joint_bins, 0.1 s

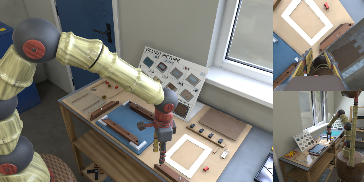R joints 38 6 28 97 1 49 4, 445 -320 876, 0 2 -100, -67 -74 -1, 46. Torso joints 80. Camera -37 -628 1597, 61 54 -58, 66 -75 -2

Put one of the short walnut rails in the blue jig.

133 132 127 123 128 130 153 89 128
